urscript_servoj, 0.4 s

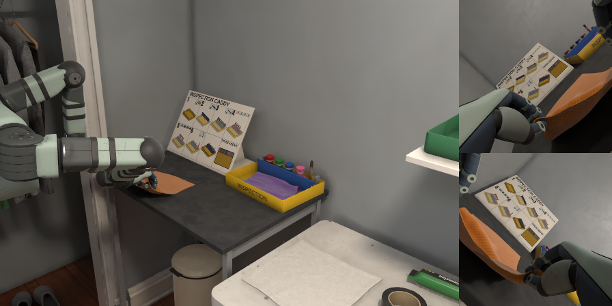R joints 84 19 56 110 -4 79 -59, 517 7 71, 50 13 -86, 86 5 51, 0, tips 13 36 103, 17 46 105, 3 45 104, -11 42 102. L joints 114 -8 -4 124 -4 78 10, 508 182 74, 52 -10 -85, -85 -4 -52, 0, tips 13 -36 103, 18 -46 105, 3 -46 104, -10 -42 102. Torso joints 780. Base. Camera -157 -1226 757, 60 70 -38, 76 -65 0
servoj([1.4664, 0.3291, 0.9829, 1.9269, -0.0626, 1.3847, -1.0353]) # right
rq_move(255) # right
set_thumb([0.013, 0.036, 0.103]) # right
set_index([0.017, 0.046, 0.105]) # right
set_middle([0.003, 0.045, 0.104]) # right
set_ring([-0.011, 0.042, 0.102]) # right
servoj([1.9903, -0.1386, -0.0762, 2.1587, -0.0747, 1.3690, 0.1668]) # left
rq_move(255) # left
set_thumb([0.013, -0.036, 0.103]) # left
set_index([0.018, -0.046, 0.105]) # left
set_middle([0.003, -0.046, 0.104]) # left
set_ring([-0.010, -0.042, 0.102]) # left
set_torso([0.780])
set_base([0.000, 0.000, 0.0000])

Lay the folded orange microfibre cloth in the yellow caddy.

servoj([1.3545, 0.4367, 1.2484, 1.9510, 0.0809, 1.3502, -1.1525]) # right
rq_move(254) # right
set_thumb([0.014, 0.043, 0.101]) # right
set_index([0.017, 0.042, 0.103]) # right
set_middle([0.003, 0.043, 0.103]) # right
set_ring([-0.011, 0.041, 0.102]) # right
servoj([2.1029, -0.1788, -0.0983, 2.1714, -0.1107, 1.2372, 0.1793]) # left
set_thumb([0.014, -0.041, 0.101]) # left
set_index([0.017, -0.041, 0.103]) # left
set_base([0.000, 0.000, -0.0001])
